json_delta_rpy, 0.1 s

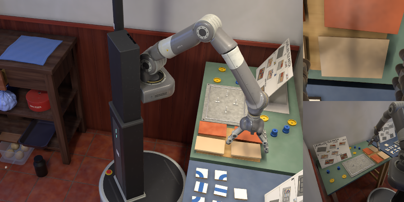R 373 -476 71, 1 0 -100, 84 -54 1, 152, tips 0 -93 175, 30 91 178, 0 91 178, -30 91 178. Base. Camera -595 -1475 1390, 31 71 -63, 92 -40 1

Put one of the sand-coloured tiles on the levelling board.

{"arm": {"position": {"x": -0.3, "y": 0.1, "z": -8.2}}}
